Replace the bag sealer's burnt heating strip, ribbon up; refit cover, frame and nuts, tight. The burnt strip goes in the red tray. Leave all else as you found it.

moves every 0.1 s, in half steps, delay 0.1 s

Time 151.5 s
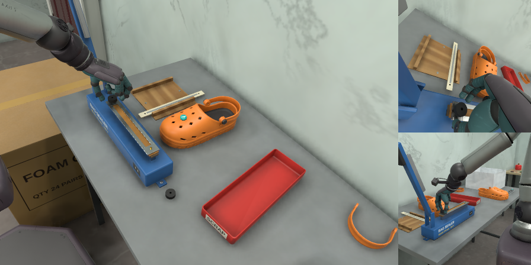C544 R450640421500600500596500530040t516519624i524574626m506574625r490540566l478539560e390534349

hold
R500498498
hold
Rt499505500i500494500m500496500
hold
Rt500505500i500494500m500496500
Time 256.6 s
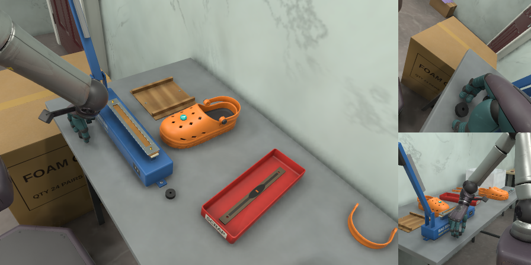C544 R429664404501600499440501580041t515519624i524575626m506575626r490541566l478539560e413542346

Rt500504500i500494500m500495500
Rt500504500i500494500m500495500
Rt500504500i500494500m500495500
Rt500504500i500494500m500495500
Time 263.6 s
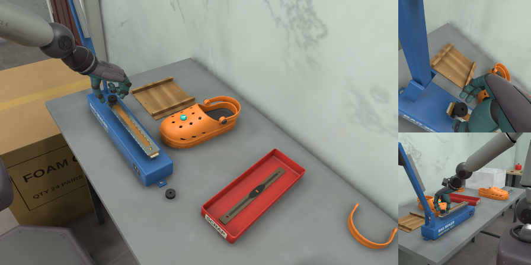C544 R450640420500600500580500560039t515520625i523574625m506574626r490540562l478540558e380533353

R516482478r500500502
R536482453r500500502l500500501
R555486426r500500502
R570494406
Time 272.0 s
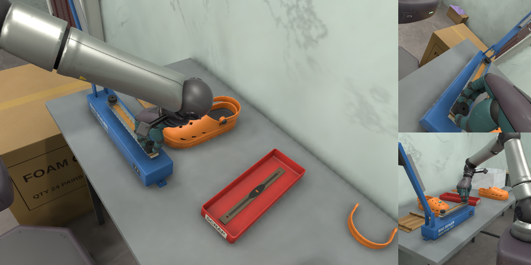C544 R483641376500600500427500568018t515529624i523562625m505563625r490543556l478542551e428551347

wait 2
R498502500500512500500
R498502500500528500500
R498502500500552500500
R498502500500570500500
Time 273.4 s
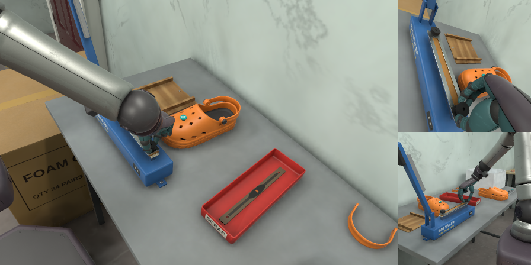C544 R483641377500600500523500597018t514529624i523562625m505563625r490543556l478542551e409540346

R498502498500586498500
R498500498500584498500
R498500498500570500500
R500500498500554500500
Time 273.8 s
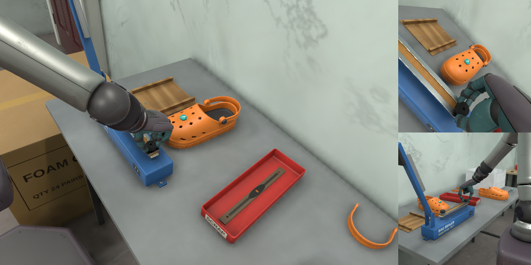C544 R483641377500600500567500575018t514530624i523562625m505563625r490543556l478542551e399536349

R500496498500532500500
R498492498
R498492498
hold
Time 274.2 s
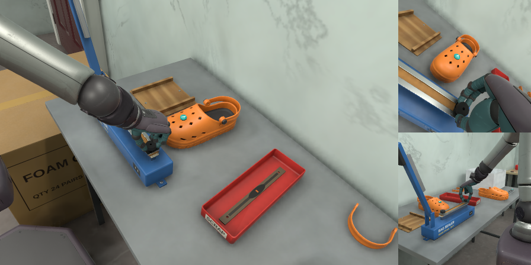C544 R483641377500600500580500561018t514530624i523562625m505564626r490543556l478542551e394535351

hold
Rt502514496i499492498m500492497
Rt501505499i500497499m500497499
Rt500499500i500501500m500501500
Rt500497500i499503500m500503500
Rt500495500i499505500m500505500
Rt500491500i500510500m500510499r500498504l501498503
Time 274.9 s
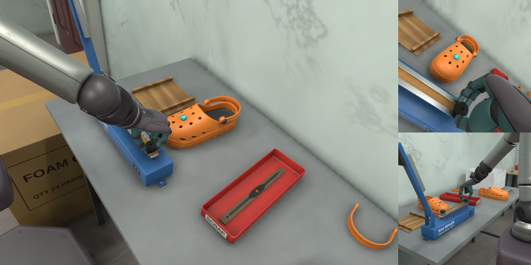C544 R483640377500600500580500561023t514528624i524565626m505566626r490543556l478542551e393535351

Rt501493500m500507499r500499503l501497505
Ri500505500m501504499r500498507l501498506
Rr500500504
Rr500500504l500500504
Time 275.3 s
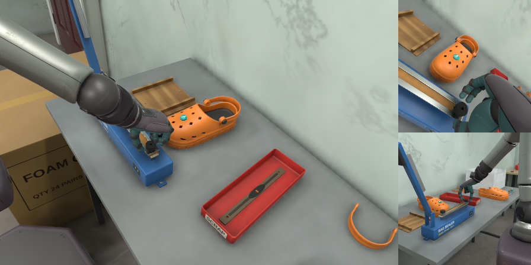C544 R483640376500600500580500561039t515520624i524574626m506574625r490541560l478539555e393535351

R500496500r500500502l500500502
R505484505r500500502l500500502
R514472511
R529474519r500499501
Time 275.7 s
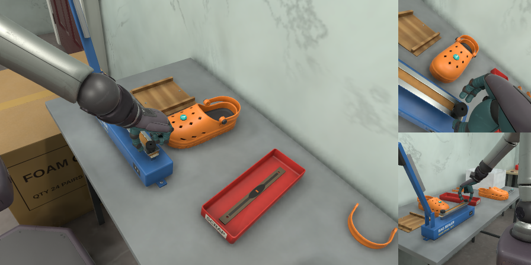C544 R483640377500600500579500561040t515519624i523574626m506574625r490541564l478539559e393535351

R537484522r500499501
R530494517
R517498509
hold
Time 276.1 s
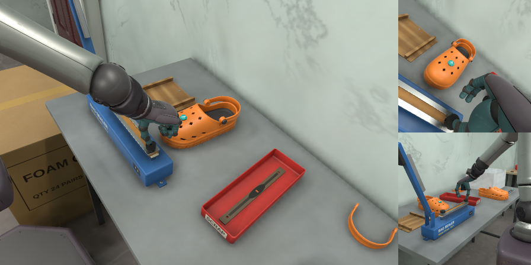C544 R488636380500600500580500561040t515519624i523574626m506574625r490540565l478539559e396536352

hold
hold
Rt504502501i501504500m500500501
Rt528515499i502522499m500511502r500499507l501500501
Rt548536486i503547489m500534503r499507532l500500516
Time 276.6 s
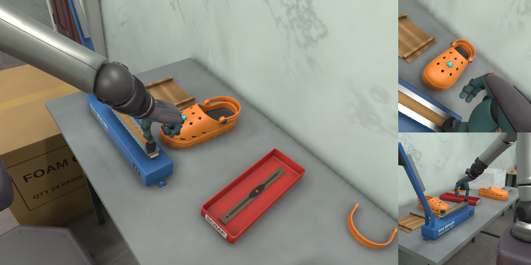C544 R489636380500600500580500561040t515519624i523574626m506574625r490540566l478539560e397536352

Rt547555469i502555479m499563488r494547553l493522540
Rt520563457i501544474m498562477r494592533l482564536
Rt494551463i500522483m498538479r494590501l482577511
Rt484530477i500508492l487559486
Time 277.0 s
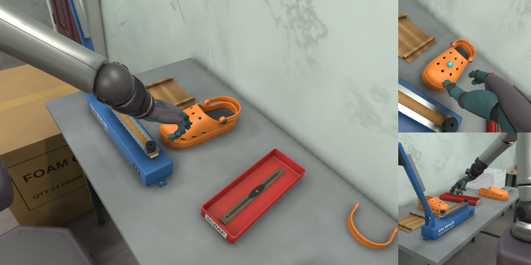C544 R489636380500600500580500561046t572574596i527634607m506636617r486586622l472563601e397536352

Rt491510492i499498502m499501499l497524485
Rt497495504i493477518m499477514r500495504l499505495
Rt495479512i490445528m499430516r502455517l502480512
Rt485466513i493421521m501404482r505413497l511439511
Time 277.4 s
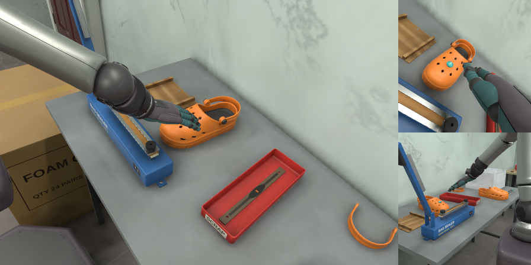C544 R489636380500600500580500561026t559602574i526639602m504648608r483638604l460620589e397536352

Rt472457503i498430506m503425454r507416459l517424481
Rt471462494i501460497m502467454r506452451l514445461
Rt480475494i500487497l509481463
Rt491489497i500498499r500498491
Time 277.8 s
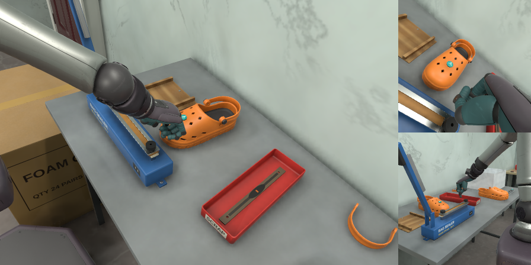C544 R489636380500600500580500561000t532557585i517552626m506545581r490541579l475541577e396536352

Rr500500494l501500494
R498502500t497498498i500498499
R498508500
R498516498i500499500
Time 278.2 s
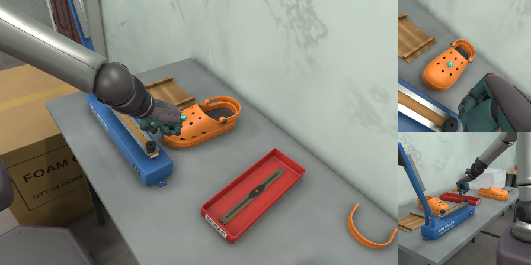C544 R489636380500600500580500561000t523545582i517549625m506544575r490540567l478539560e397536352

R498524498
R498524498
R498516498500502500500
R500506498
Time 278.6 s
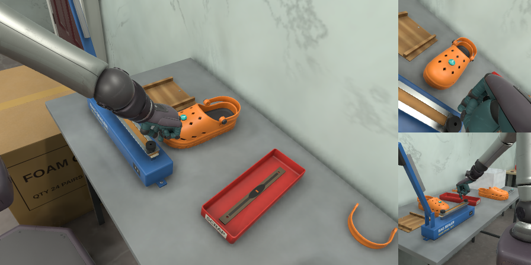C544 R489640380500600500580500561000t521544580i517548625m506544575r490540567l478539560e399536352

hold
hold
R470498509
R447498515
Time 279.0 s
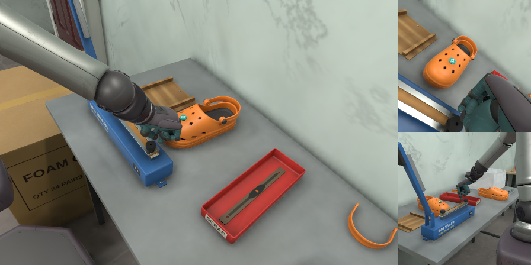C544 R489641380500600500580500560000t521544580i517548625m506544575r490540567l478539560e399536352

R440498506
R459498491
R490500488
R515500496
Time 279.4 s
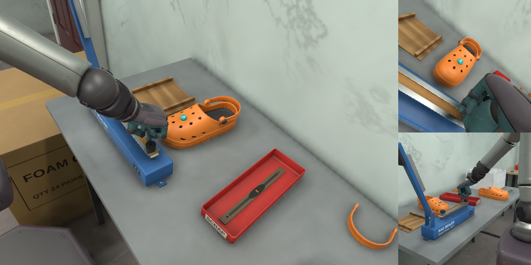C544 R481641381500600500580500560000t521544580i517548625m506544575r490540567l478539560e393535352

R528500492
R527500482
R523500469
R519498461
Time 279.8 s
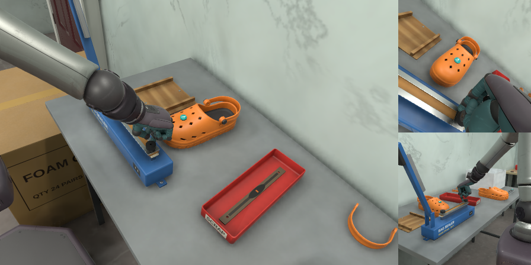C544 R484641380500600500580500560000t521544580i517548625m506544575r490540567l478539560e395535352

R512500453
R500500453i501495498
R486500463i501493498
R473498477i501492498
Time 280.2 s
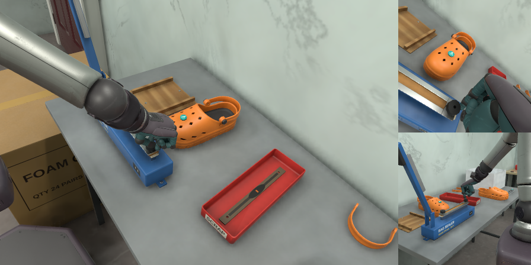C544 R487641373500600500580500560000t521544580i517550625m506544575r490540567l478539560e397536350

R468498499i501493498
R469498513i500497499
R471500528
R476500537
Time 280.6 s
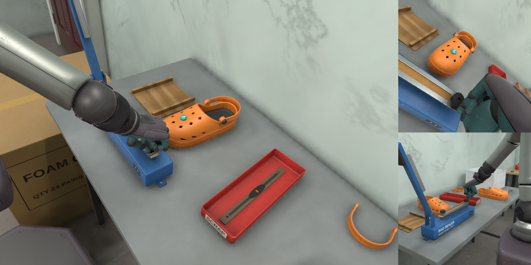C544 R482641372500600500580500560000t521544580i518543623m506544575r490540567l478539560e393535350

R487500544
R498500546
R516500537i499504502
R526500525i499505502
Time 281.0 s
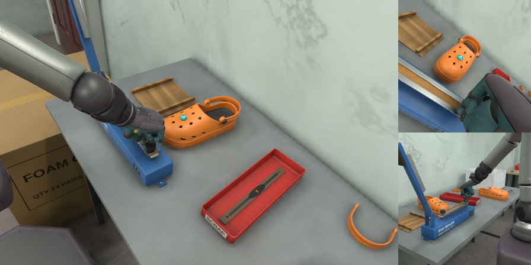C544 R480641379500600500580500560000t521543580i518544623m506544575r490540567l478539560e391535351

R530500501
R527498482
R524498467
R521498461
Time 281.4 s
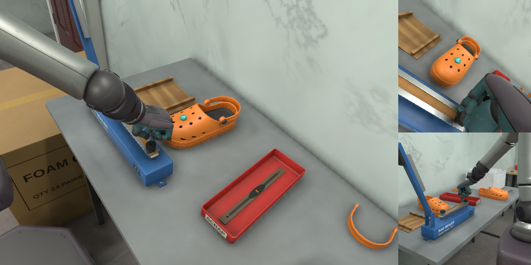C544 R484641380499600500580500560000t521544580i517549625m506544575r490540567l478539560e395535351

R511500455
R500500453
R484500463i501495498
R472500475i501494498
